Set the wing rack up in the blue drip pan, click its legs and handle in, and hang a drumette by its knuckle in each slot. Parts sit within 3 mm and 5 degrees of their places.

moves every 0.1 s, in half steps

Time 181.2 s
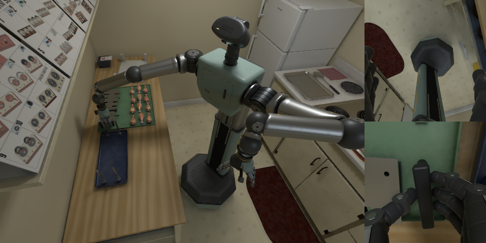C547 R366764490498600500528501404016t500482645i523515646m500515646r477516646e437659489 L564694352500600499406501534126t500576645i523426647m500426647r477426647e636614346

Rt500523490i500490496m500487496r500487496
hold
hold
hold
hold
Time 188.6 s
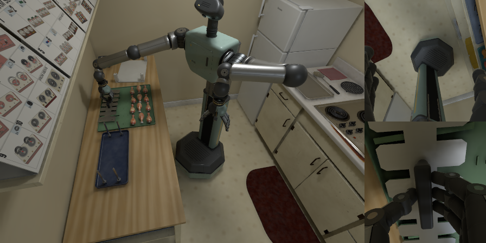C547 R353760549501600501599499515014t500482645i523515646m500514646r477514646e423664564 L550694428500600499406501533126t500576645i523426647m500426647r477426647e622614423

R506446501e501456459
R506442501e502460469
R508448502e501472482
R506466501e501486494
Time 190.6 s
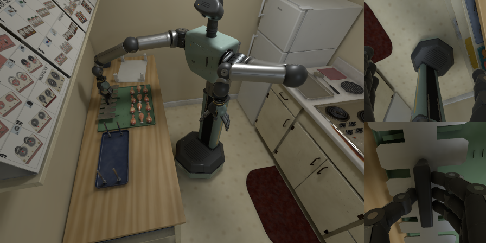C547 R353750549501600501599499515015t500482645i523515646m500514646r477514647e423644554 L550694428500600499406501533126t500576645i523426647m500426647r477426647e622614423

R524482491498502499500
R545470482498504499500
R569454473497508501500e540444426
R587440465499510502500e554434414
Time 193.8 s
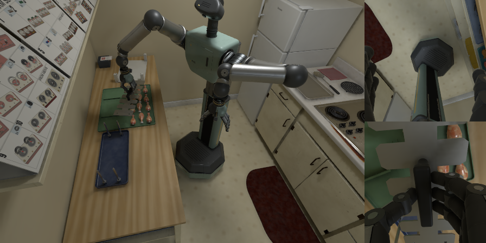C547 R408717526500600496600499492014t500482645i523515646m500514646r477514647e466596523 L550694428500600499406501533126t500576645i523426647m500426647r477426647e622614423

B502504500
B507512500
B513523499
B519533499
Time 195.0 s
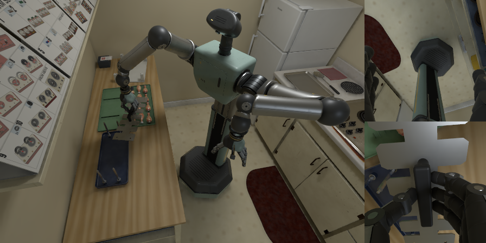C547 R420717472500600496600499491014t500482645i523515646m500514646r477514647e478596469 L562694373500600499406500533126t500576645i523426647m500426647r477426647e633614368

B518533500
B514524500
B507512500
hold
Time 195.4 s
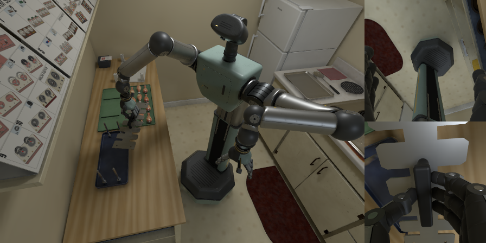C547 R423717459500600496600499491014t500482645i523515646m500514646r477514647e481596457 L564694361500600499406500533126t500576645i523426647m500426647r477426647e636613356

hold
hold
hold
hold
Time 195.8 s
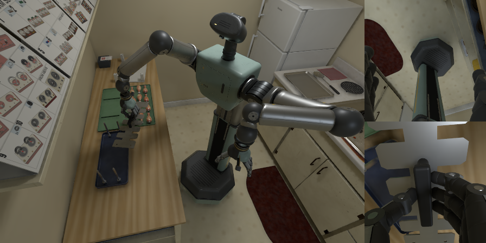C547 R423717461500600495600499491014t500482645i523515646m500514646r477514647e481596457 L564693363500600499406501533126t500576645i523426647m500426647r477426647e636614357

hold
hold
hold
hold
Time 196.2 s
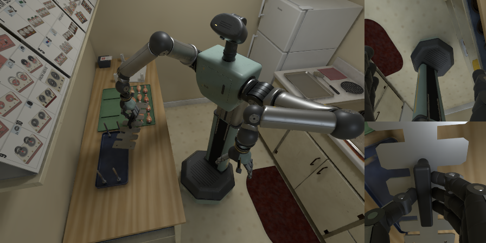C547 R423717460500600496600499491014t500482645i523515646m500514646r477514647e481596457 L564694361500600499406500533126t500576645i523426647m500426647r477426647e636614356

hold
hold
hold
hold
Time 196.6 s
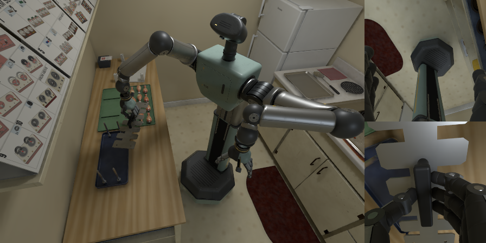C547 R423717460500600496600499491014t500482645i523515646m500514646r477514647e481596457 L564694362500600499406501533126t500576645i523426647m500426647r477426647e636614356

hold
hold
R492494493500498500500
R480496479499496502500
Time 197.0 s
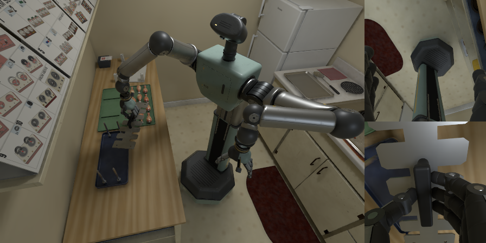C547 R422717460500600496600499492015t500482645i523515646m500514646r477514647e481597457 L564694362500600499406501533126t500576645i523426647m500426647r477426647e636614356

R463498460499492502500
R448498442497488501500e472534493
R438496432496486502500e469548487
R434496430498486503500e468558484
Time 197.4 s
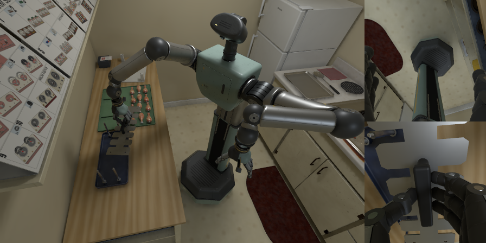C547 R412718447500600495600500500015t500482645i523515646m500514646r477514647e476604455 L564694362500600499406501533126t500576645i523426647m500426647r477426647e636614356

R433496432498486503500e463566488
R435496433495486504500e457572494
R437496434495486504500e450576503
R441496438496488502500i500492498r500488495e442576517
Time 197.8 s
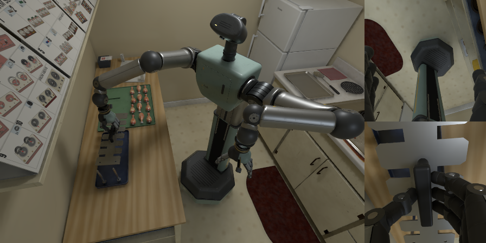C547 R398718432499600495599502511014t500482645i523515646m500514646r477514646e468619453 L564694362500600499406500533126t500576645i523426647m500426647r477426647e636614357

R459504458498488503500e451564518
R479510481498490503500e470544513
R494504494
hold
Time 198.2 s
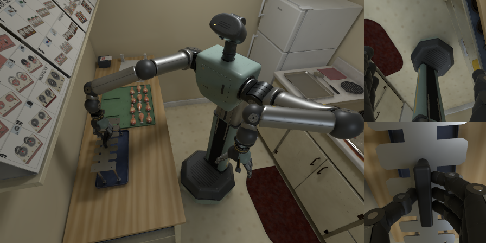C547 R391721425498600494598503518015t500482645i523515646m500514646r477514646e461628455 L564694362500600499406501533126t500576645i523426647m500426647r477426647e636614357

hold
hold
hold
R502502501501498498500
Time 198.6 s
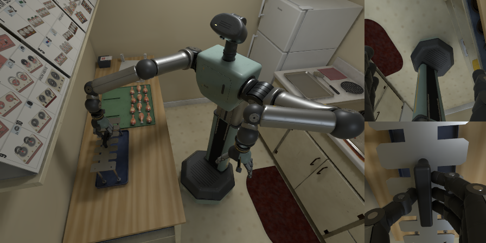C547 R392720425498600494598503518015t500482645i523515646m500514646r477514646e462628455 L564694362500600499406500533126t500576645i523426647m500426647r477426647e636614357

R502508501501496498500
R503510502500496500500
R503508502
R503504502
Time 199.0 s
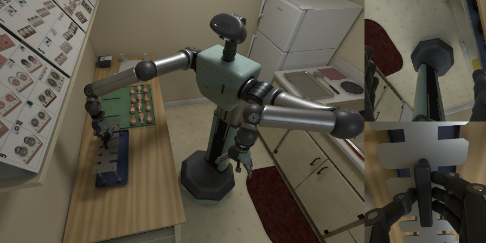C547 R391723425498600495598503520014t500482645i523515646m500514646r477514646e461630455 L564694362500600499406501533126t500576645i523426647m500426647r477426647e636614357

R503504502
R502506504
hold
hold
R502498504
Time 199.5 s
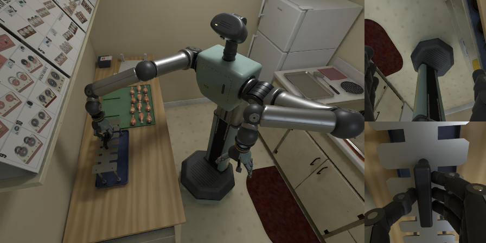C547 R392723425498600495598503520014t500482645i523515646m500514646r477514646e460631455 L564694362500600499406500533126t500576645i523426647m500426647r477426647e636614356

R502494504499500502500
R503494502
R504494500
hold
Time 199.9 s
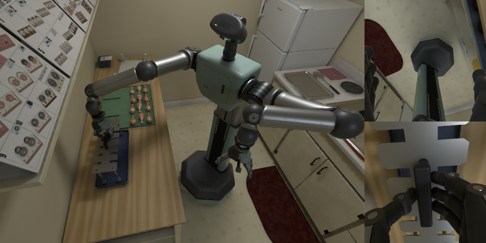C547 R392723425497600495598504520014t500482645i523515646m500514646r477514646e462630454 L564694362500600499406501533126t500576645i523426647m500426647r477426647e636614356

R504494498
R504494500
R505494503
R505494503
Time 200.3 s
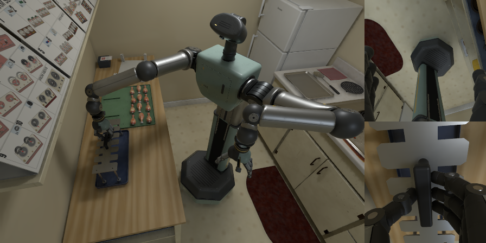C547 R392723425497600495598504520014t500482645i523515646m500514646r477514646e462630454 L564694362500600499406501533126t500576645i523426647m500426647r477426647e636614357

R504494505
R503494506
hold
R499492506
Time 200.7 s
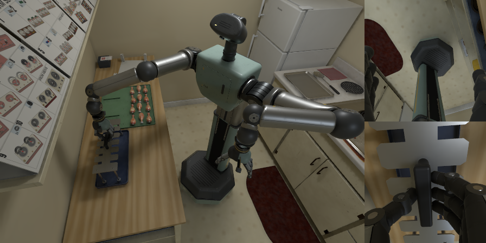C547 R392724425497600495598504520014t500482645i523515646m500514646r477514646e462630454 L564694362500600499406501533126t500576645i523426647m500426647r477426647e636614357

R497492505
R497494505
R498494503
R499494502
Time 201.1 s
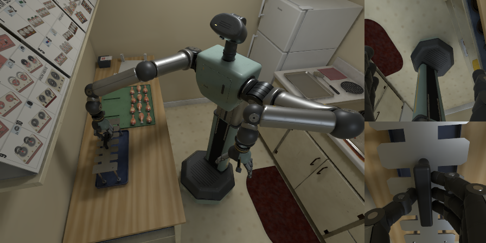C547 R391723425497600495598504520014t500482645i523515646m500514646r477514646e461630455 L564694362500600499406501533126t500576645i523426647m500426647r477426647e636614357

R500494500i500491496m500487495
R503494499
R503492499
R506492501
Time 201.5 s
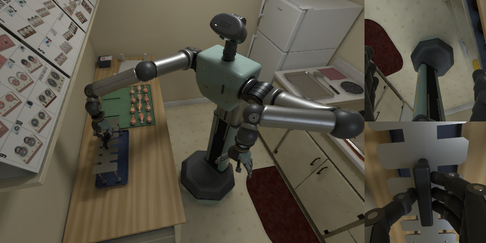C547 R391723425497600495598504520014t500482645i523514646m500514646r477514646e461631455 L564694362500600499406501533126t500576645i523426647m500426647r477426647e636614357

R507494504
R504498505
R502502504
hold
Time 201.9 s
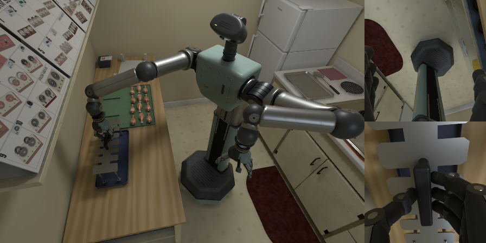C547 R392725425497600495598504520014t500482645i523514646m500514646r477514646e461631454 L564694362500600499406501533126t500576645i523426647m500426647r477426647e636614357

hold
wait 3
R501494505
R503494506
hold
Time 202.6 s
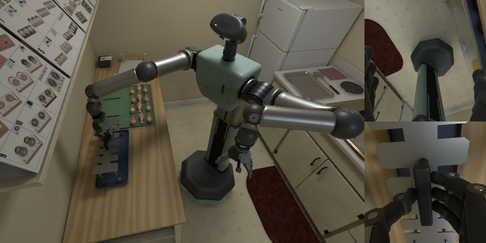C547 R392725425497600495598504520014t500482645i523514646m500514646r477514646e462631454 L564694362500600499406501533126t500576645i523426647m500426647r477426647e636614357

hold
hold
R501492505497500501500
R502490508
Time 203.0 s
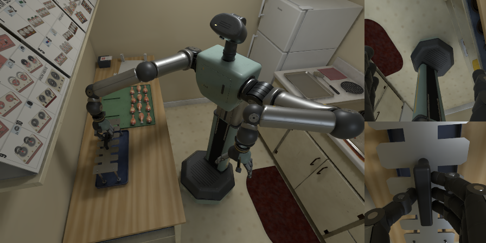C547 R392725425497600494598504520015t500482645i523514646m500514646r477514646e462631454 L564694362500600499406501533126t500576645i523426647m500426647r477426647e636614357

hold
R505490507497502501500 L502498504
R507492508
R506492506500502500500
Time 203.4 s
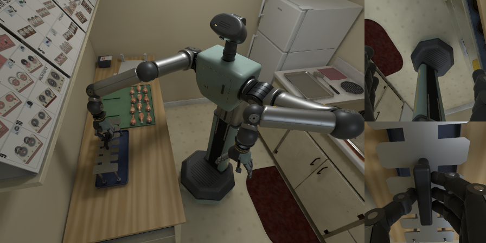C547 R392724425497600493598504519015t500482645i523514646m500514646r477514646e463630453 L564694361500600499406501533126t500576645i523426647m500426647r477426647e637614357

Rt500521491i500492498
R499492506500498500500
R497494505
R495494504500498500500
